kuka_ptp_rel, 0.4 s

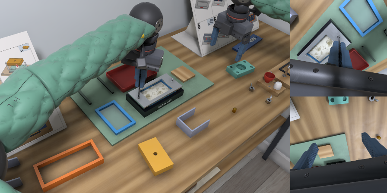R joints 108 70 -95 104 98 -99 -55, 718 -489 138, 0 0 -100, -100 -1 0, 100. L joints 103 11 -93 86 -77 92 19, 772 -154 114, -2 4 -100, 82 57 1, 4. Torso joints 452. Base. Camera 302 246 667, 53 -48 -70, -63 -78 6

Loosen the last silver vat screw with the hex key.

L: PTP_REL {A1 2.10, A2 0.34, A3 -2.94, A4 -0.28, A5 3.93, A6 -3.31, A7 47.18}
L: GRIP(0.0)
